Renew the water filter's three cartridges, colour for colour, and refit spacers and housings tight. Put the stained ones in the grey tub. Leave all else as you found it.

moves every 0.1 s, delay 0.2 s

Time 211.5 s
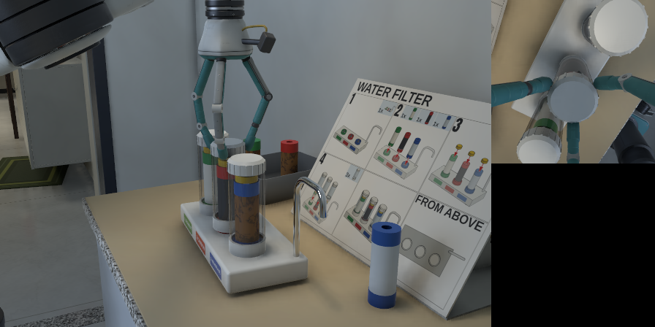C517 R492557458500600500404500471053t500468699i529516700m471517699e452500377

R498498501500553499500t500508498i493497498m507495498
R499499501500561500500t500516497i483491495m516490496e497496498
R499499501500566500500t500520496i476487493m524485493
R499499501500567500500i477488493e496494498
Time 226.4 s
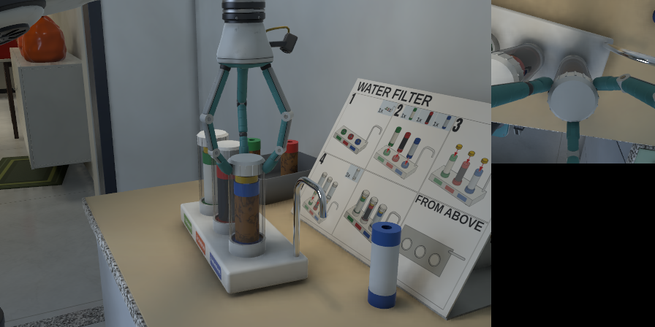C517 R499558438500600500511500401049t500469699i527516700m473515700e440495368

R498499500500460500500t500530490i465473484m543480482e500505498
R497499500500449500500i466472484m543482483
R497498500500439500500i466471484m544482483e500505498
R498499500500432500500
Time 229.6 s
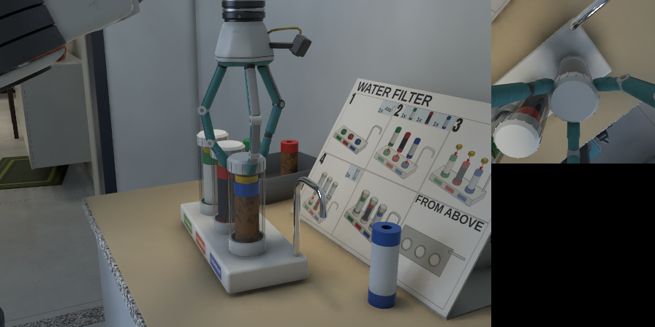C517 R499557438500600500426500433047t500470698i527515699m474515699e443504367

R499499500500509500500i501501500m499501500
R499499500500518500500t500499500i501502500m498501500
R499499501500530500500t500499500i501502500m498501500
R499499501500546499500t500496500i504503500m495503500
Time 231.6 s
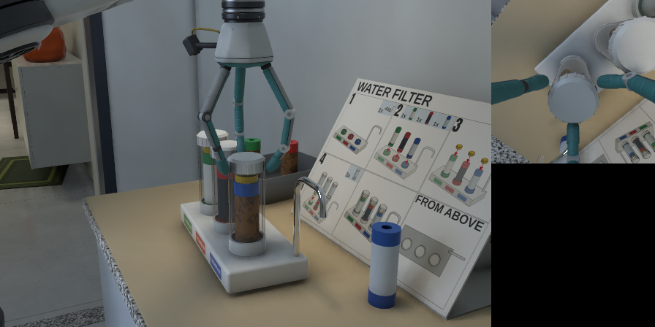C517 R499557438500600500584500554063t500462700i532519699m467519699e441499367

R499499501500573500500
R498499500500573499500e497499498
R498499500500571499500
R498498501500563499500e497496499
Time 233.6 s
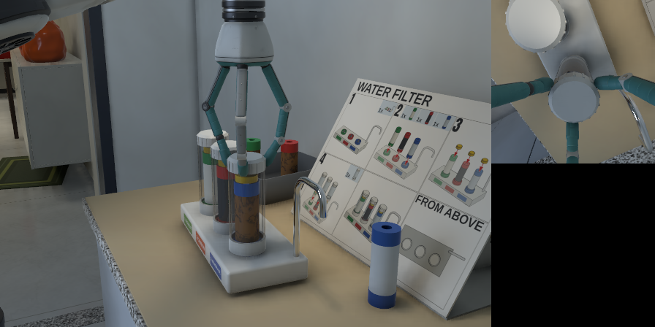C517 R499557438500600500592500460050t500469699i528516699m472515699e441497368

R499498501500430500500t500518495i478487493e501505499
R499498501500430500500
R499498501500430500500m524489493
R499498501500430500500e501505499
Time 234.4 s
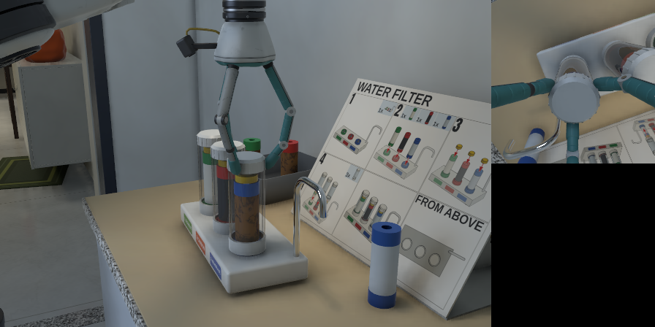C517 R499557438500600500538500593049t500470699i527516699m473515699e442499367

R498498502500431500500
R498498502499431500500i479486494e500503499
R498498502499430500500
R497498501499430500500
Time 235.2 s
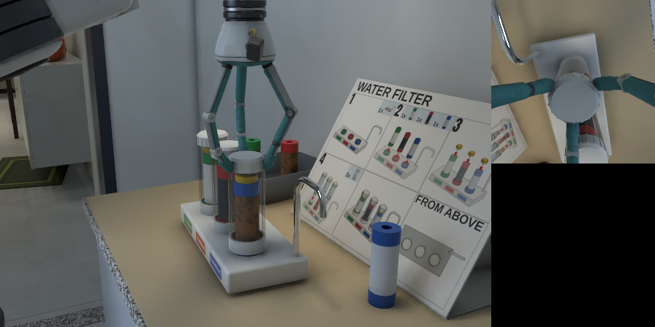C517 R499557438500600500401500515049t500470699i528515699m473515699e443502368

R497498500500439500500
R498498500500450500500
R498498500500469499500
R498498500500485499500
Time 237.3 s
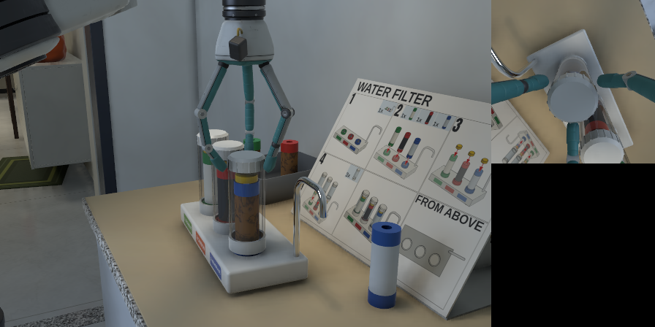C517 R499556438500600500432500573063t500462699i533519699m467519699e443501367

R498499501500568500500
R498499501500568500500e498498499
R499499501500568500500
R499498501500567499500e497496499
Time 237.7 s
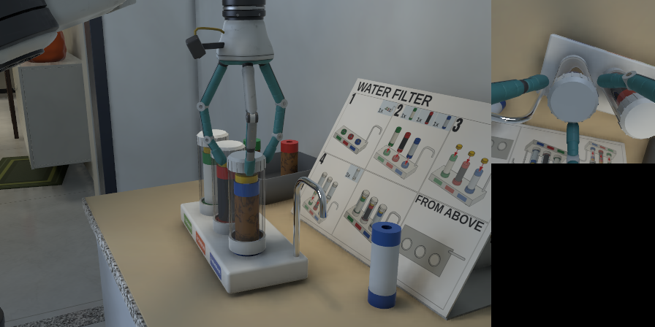C517 R499557438500600500508500600063t500462699i533519699m467519699e442500368

R499498501500567500500
R498498500500567500500
R498499500500568500500e497498498
R498499500500568499500
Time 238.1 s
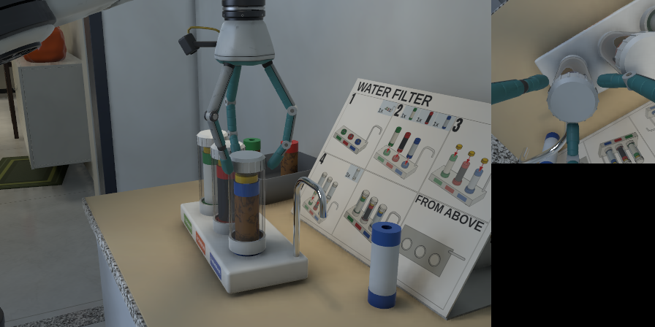C517 R499557438500600500579500562063t500462699i533519699m467519699e442498368

R499498501500568499500
R499498501500568499500e497496499
R499499501501568500500
R499499501501566500500
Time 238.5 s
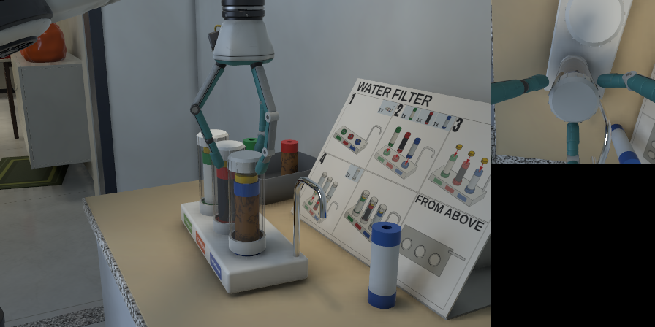C517 R499557438500600499599500484063t500462699i533519699m467519699e441497368

R498498501500559500500e498498499
R498499500500548500500
R498498501500530500500
hold
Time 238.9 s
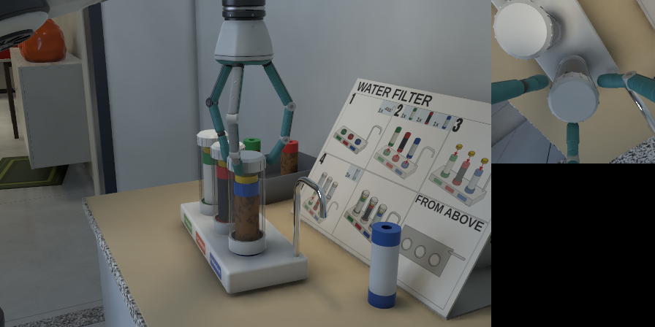C517 R499557438500600500559500419063t500462699i533519699m467519699e440495368

R499499501500505500500
hold
hold
hold
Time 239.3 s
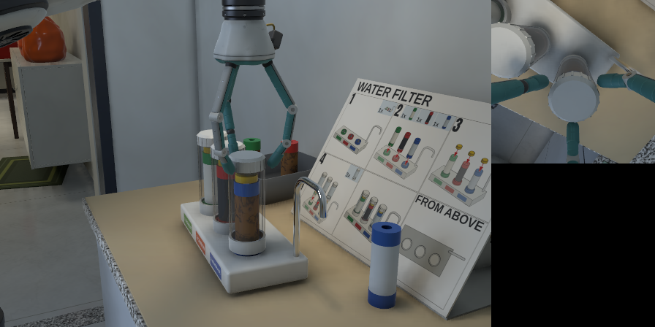C517 R499557438500600500542500409063t500462699i533519699m467519699e440495368

R498498500500497499500t500502500i498499500m502499500
R498498500500494499500t500508500i493496500m504498500
R498498501500489500500t500504500i496498500m504498500
R499499501500482500500t500504500i496498500m504498500
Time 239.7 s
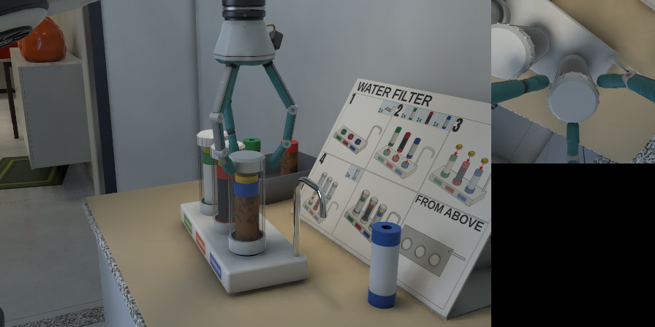C517 R499557438501600500545500411058t500465699i531517699m469518699e440496368

R499499501500470500500t500499500i500501500m504498500e500501500
R499498501500458500500m504498500
R498498501499445500500t500506499i493495499m507496499
R499498501499437500500t500514497i483489496m516492496e502506499
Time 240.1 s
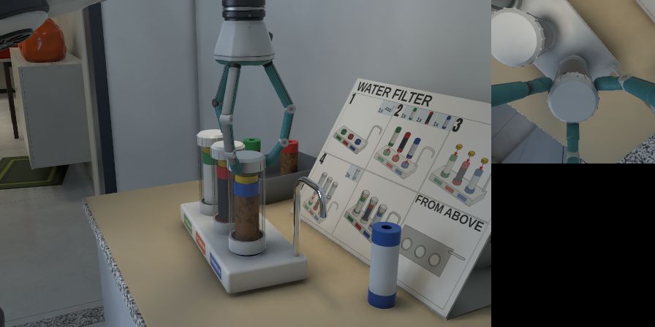C517 R499557438500600500571500430054t500466699i529518699m472515700e440496368

R499499501500432500500t500519495i476485492m524488492
R499498501500431500500e500505498
R499498501500431500500i478485493
R499498501500430500500
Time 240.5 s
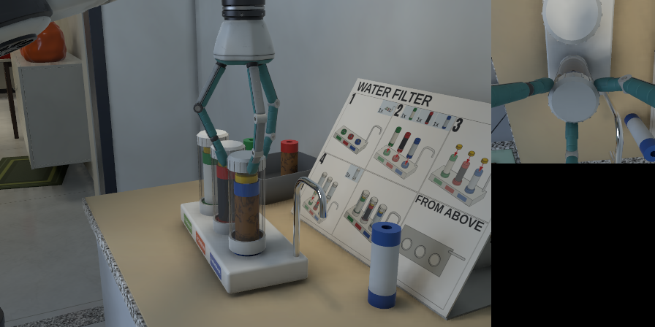C517 R499557438500600500600500501050t500469699i527518699m472514699e441498368

R499498501500430500500m524489493e501505499
R498498501500430500500
R498498501499430500500
R498498501499430500500e501505499
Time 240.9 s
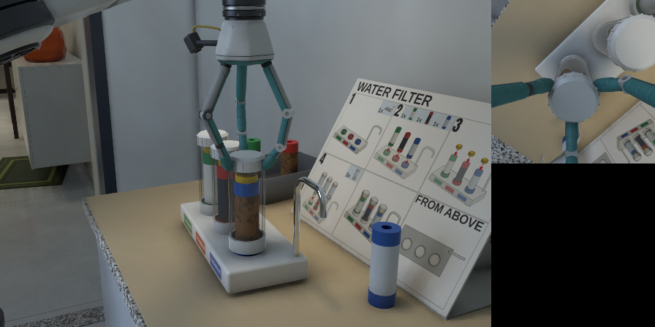C517 R499557438500600500565500576050t500469699i527517699m472514699e442499368

R498498501499430500500
R498498501500431500500
R498498501500431500500e500503499
R498498501500430500500
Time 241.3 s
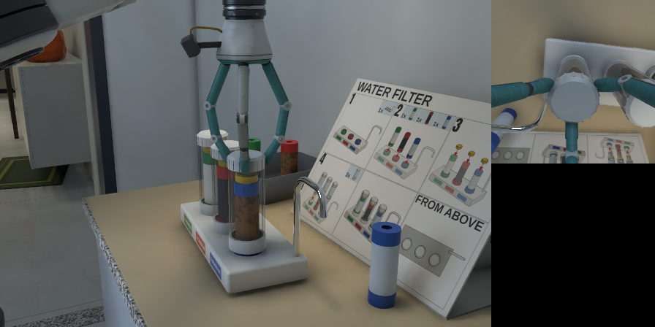C517 R499556438500600500486500599050t500469699i527517699m472514699e442500368

R497498501499430500500
R497498501499430500500
R497498501500430500500e501506499
R498498501500430500500m524490493
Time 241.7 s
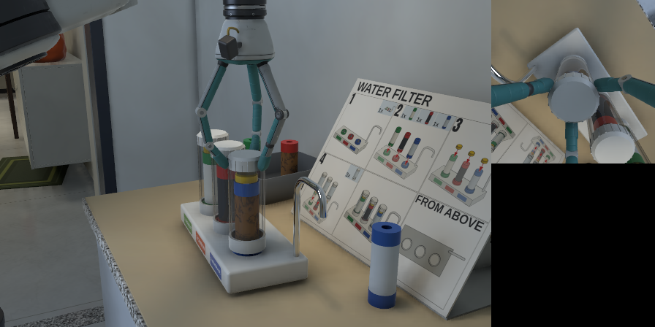C517 R499556438500600500416500555050t500469699i527517699m472514699e443501368

R498498500500430500500e499504498
R498498500500432500500
R498498500500440500500
R498498500500451499500e499504498
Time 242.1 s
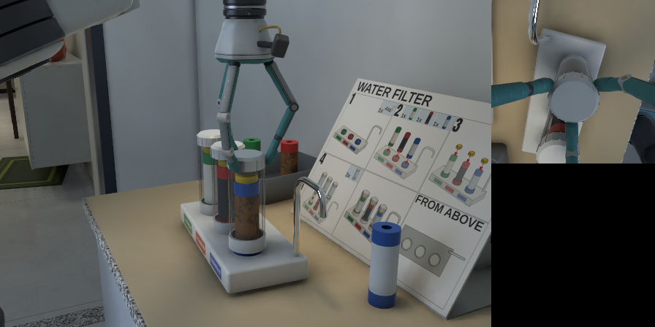C517 R499556438500600500404500473050t500469699i527517699m473514699e443502368

R498498500500469499500
R498498500500484499500
R498498500500495500500
hold
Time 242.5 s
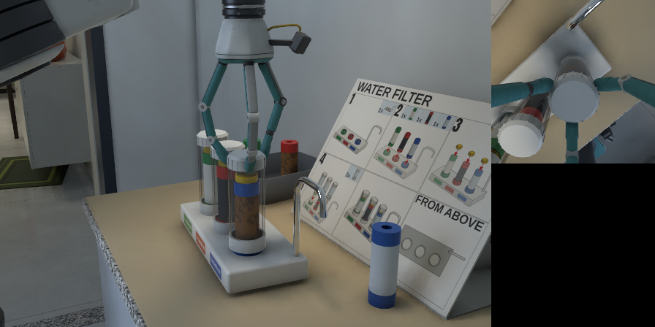C517 R499556438500600500425500434050t500469699i527517699m473514699e443503368

hold
R498498500500502500500t500513497i483490495m518492495
R498498500500504500500t500504499i494496499m506497499
R498498500500512500500t500499500i501500500m499500500
R498498500500523500500t500499500i501501500m499501500
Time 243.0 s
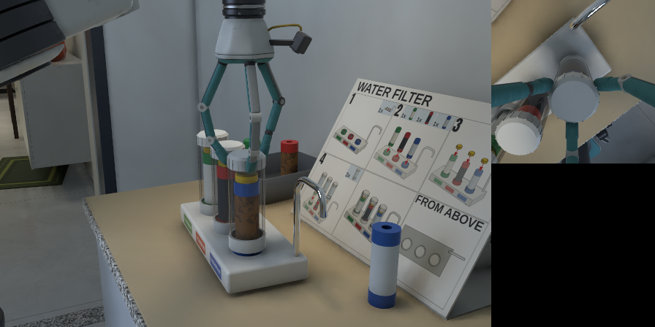C517 R499556438500600500425500434050t500468699i527517699m473514699e443503368

R499499500500541500500t500499500i501502500m498501500e498498499
R499499501500557500500t500498500i502502500m498501500
R499499501500568499500t500497500i503502500m497502500
R499498501500572499500e498498499
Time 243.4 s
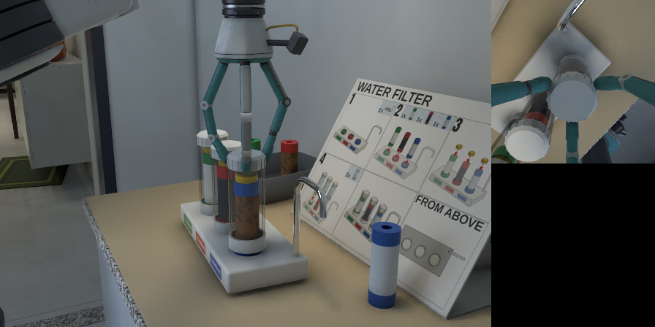C517 R499556438500600500411500454054t500466699i529517699m471515699e443503367

R498499501500573500500i502501500m497502500
R498498501500572500500
R498499501500572500500t500499501e499497500
R499499501500573500500i501500500m500501500
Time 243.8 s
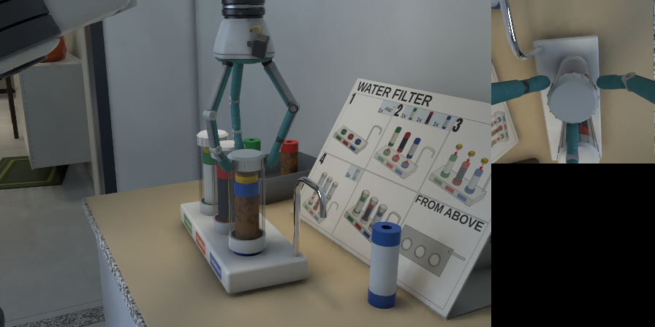C517 R499556438500600500412500547061t500463699i532519699m467518699e443502368

R499498501500573500500
R499498501500573500500e498498499
R499499501500573500500
R498499501500573499500e496496498
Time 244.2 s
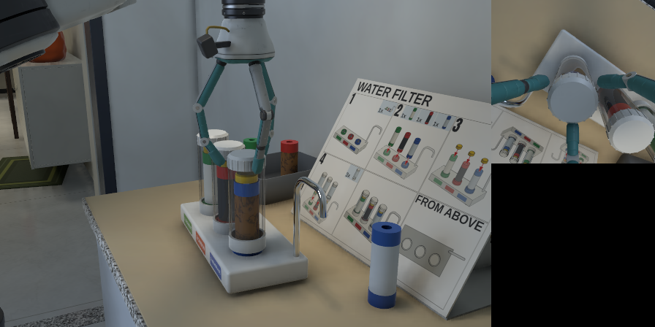C517 R499556438500600500480500598063t500462700i533519699m467519699e442500368

R498498501500572499500
R498498500501572499500t500499500
R499498500501573500500e498498499
R499499500501573500500
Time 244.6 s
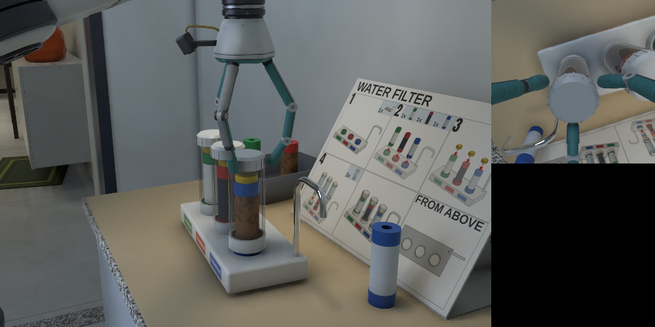C517 R499556438500600499563500577063t500462700i533519699m467519699e442499368

R499499501500573500500e498495500
R498499501500573500500
R499498501500573500500e498496500
R499498501500573500500
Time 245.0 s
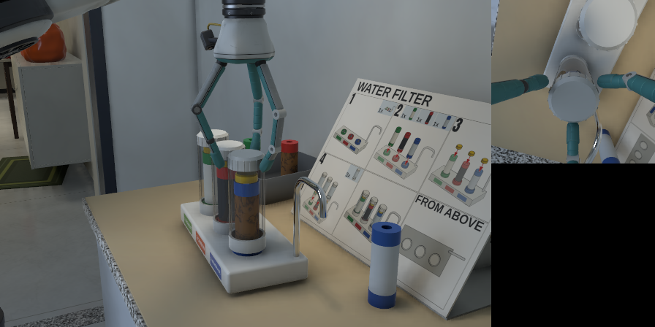C517 R499556438500600500600500499063t500462700i533519699m467519699e441497368

R499498501500572499500e497496499
R498499501500571499500
R498499501500563499500
R498499501500552500500e497497499
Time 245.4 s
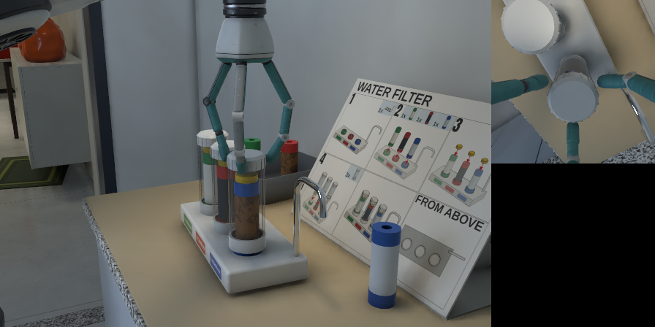C517 R499556438500600500563500422063t500462700i533519699m467519699e441495368

R499499501500533500500
hold
hold
hold
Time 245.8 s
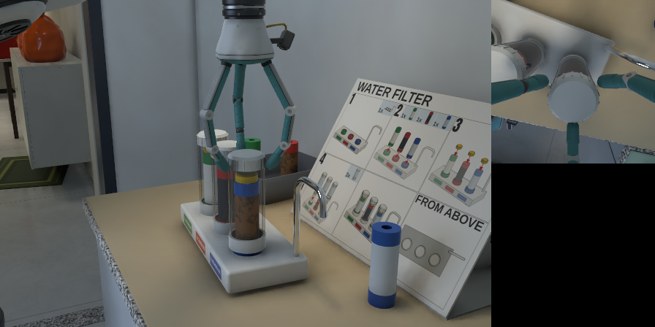C517 R499556438500600500510500401063t500462700i533519699m467519699e440494368

hold
R498498500500498500500t500505500i496497500m504498500
R498498500500495500500i492495500
R498499501500489500500t500505500i496498500m504498500
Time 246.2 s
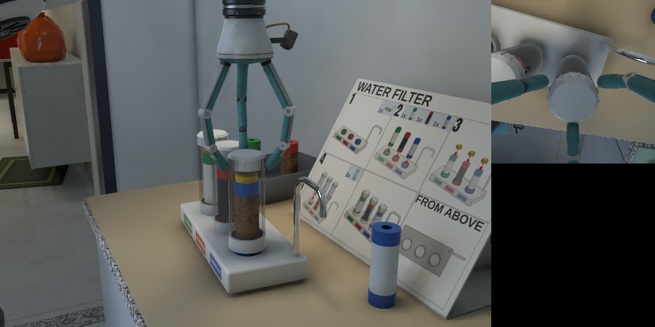C517 R499556438500600500509500400061t500463700i532519699m468518699e440494368

R499499501500482500500t500505500i500500501m504498500
R498499501500470500500t500501500i501500500m504498500
R498498500500458500500t500504499i495496499m504498499e500505498
R499498500500446500500t500512497i483490495m514492496
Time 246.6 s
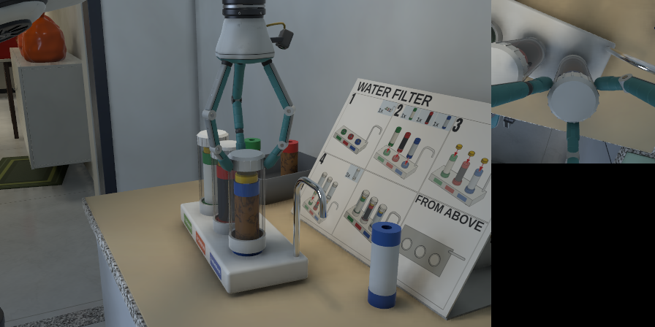C517 R499556438500600500529500404054t500467700i529518700m472516700e440495368

R499498501500438500500t500520495i474484492m524488493
R499498501500433500500t500522494i472483491m526487492e501506498
R499498501500431500500t500521494i474482491m527488492
R499498501500431500500i474481491
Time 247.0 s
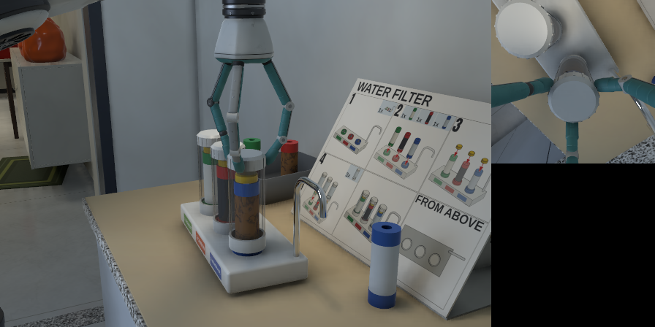C517 R499556438500600500584500446050t500469699i527518699m473514699e441496368

R499498501500431500500t500520495e501505499
R499498501500431500500
R498498501500431500500
R498498501500432500500e501506499
